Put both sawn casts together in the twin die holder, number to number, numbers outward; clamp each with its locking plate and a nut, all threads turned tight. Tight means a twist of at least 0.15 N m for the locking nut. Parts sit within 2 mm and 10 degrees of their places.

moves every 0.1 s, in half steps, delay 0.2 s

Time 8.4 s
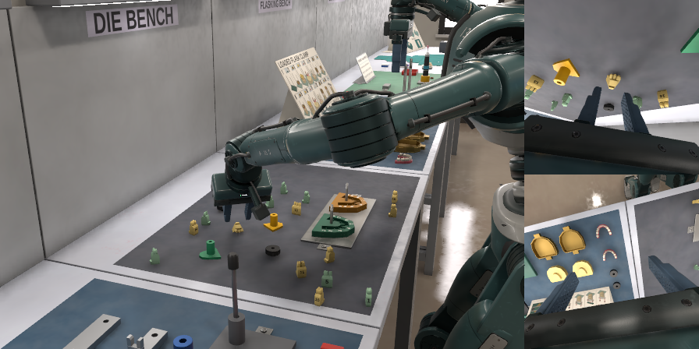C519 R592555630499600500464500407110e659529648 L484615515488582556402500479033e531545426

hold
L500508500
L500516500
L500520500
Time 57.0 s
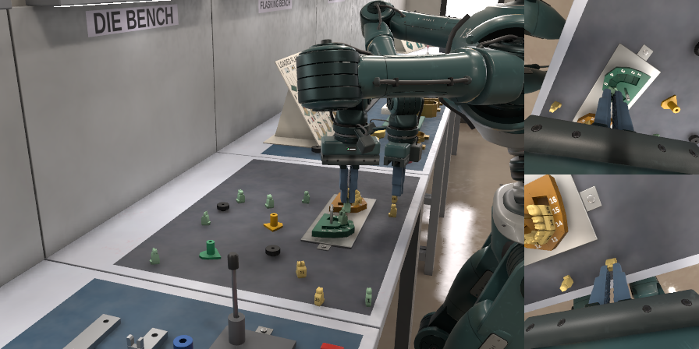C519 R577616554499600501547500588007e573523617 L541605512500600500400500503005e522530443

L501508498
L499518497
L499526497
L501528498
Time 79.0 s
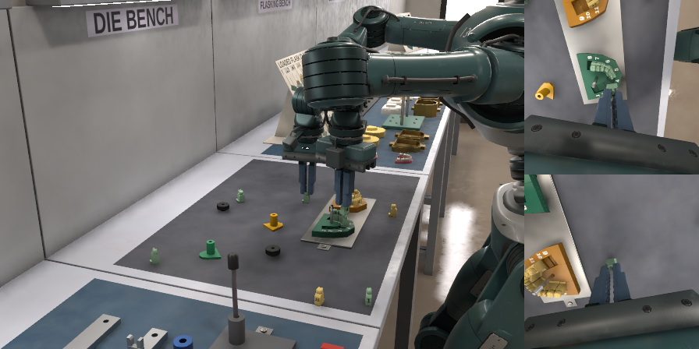C519 R525616557500600500406500533007e567525607 L538605508500600500575500434005e524529438

L499518502
L500526500
L502526501
L501522503
L503518503
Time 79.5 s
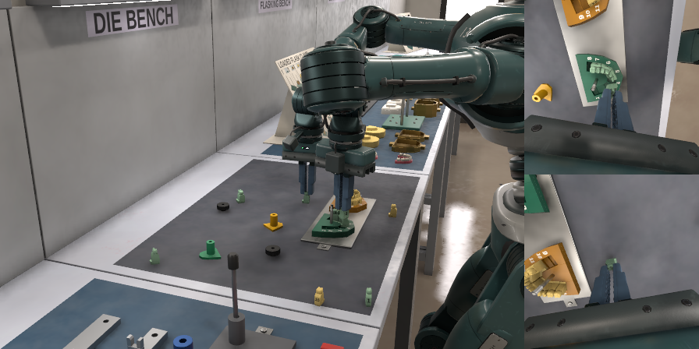C519 R525616557500600500406500533007e567525607 L538607509500600500576500435005e524531439

L501514503
L500510500
L500506500
L500506500
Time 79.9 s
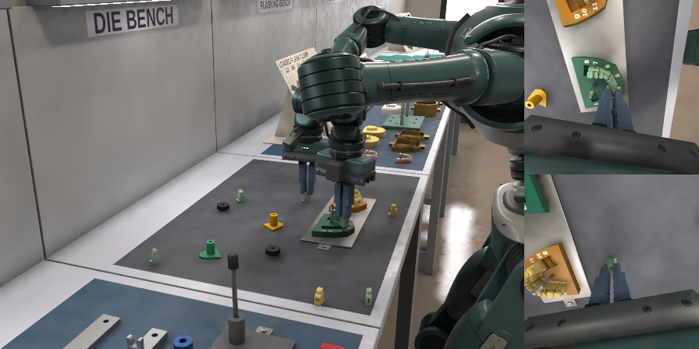C519 R525616557500600500406500533007e567525607 L539612509500600500576500435005e523533440

L500506500
L500504500
L500502500
hold
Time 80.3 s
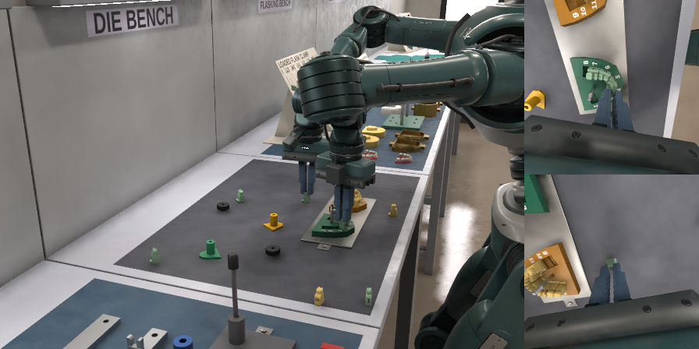C519 R525616557500600500406500533007e567525607 L539613509500600500576500435005e523534440

hold
hold
L500500500498500499510
L500500500498500499508
hold
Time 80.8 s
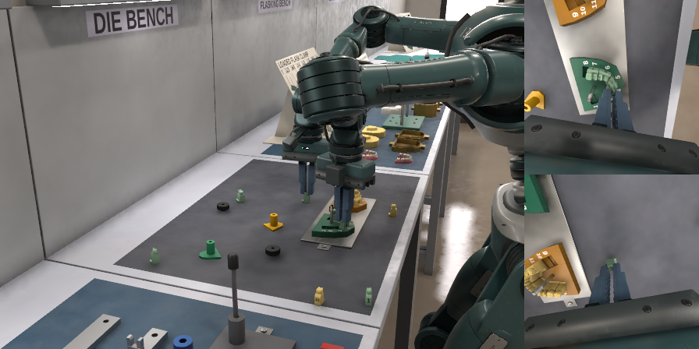C519 R525616557500600500406500533007e567525607 L539614509500600500576500435005e523534440

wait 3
R501492498500498500500 L500494500
R501478496500496500500 L500482500
R502458486500484500500e500490500 L498472493500504500500e504478487
R507438471500466500500e501462490 L494470479500512500500
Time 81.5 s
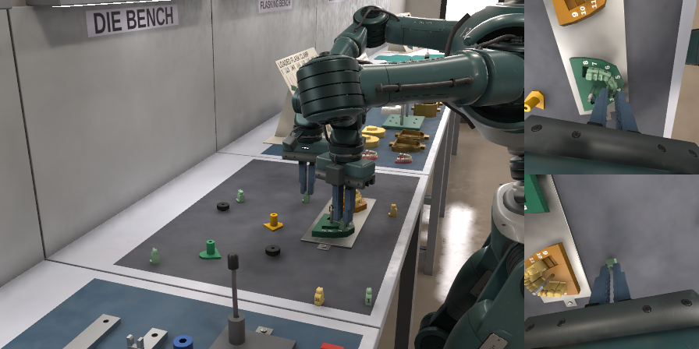C519 R525615557500600500405500533007e567525607 L539613509500600499576499435013e523534441

R512440451500448500500 L486476453500528500500
R515458435500432500500 L476488423500548500500
R517480428500424500500 L469498402500562500509
R517494428500422500500 L467500395500568500500
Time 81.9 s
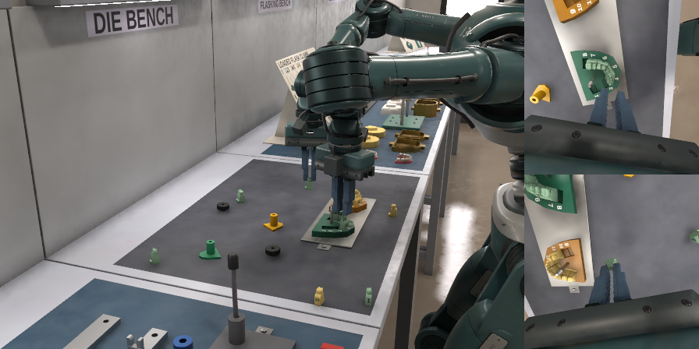C519 R526604551500600500401500511007e567519605 L537608504500600499569499428013e525530435

R517500428501420498500 L466500390500572500500
R517502428501420498500 L466500390500572500500
R516504432498426499500 L465504388500572500500
R512508443498438499500 L465508388500574500500
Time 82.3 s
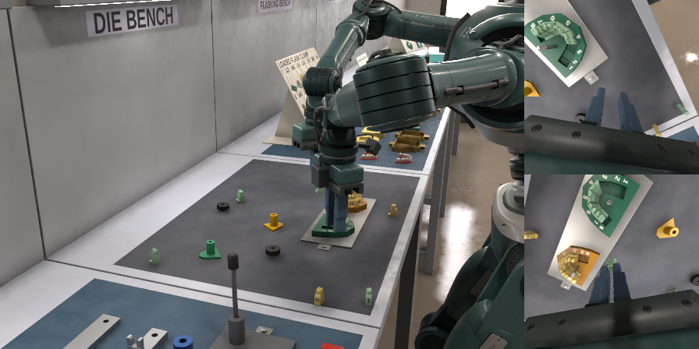C519 R530602538500600501407500462007e563520596 L532607486500600499535500406022e541531412

R508508461500456500500 L464514390498572499500
R507508479500478500500 L466520397497568501500
R502504494500492500500 L473522416499556502500
L481516441500540500500
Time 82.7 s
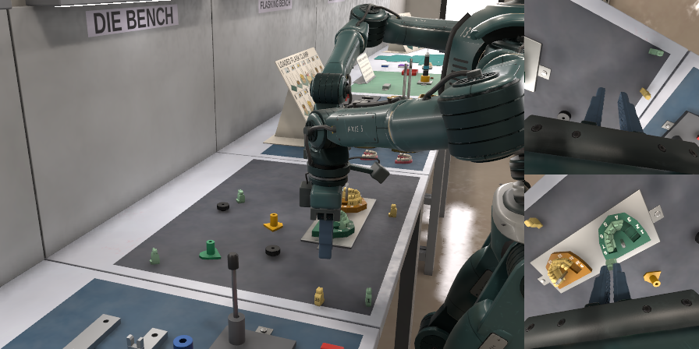C519 R533603524501600501439501421007e561524588 L524609459500600500478500403022e562534397

L490508467498524499500
L496504486
R500500500
hold
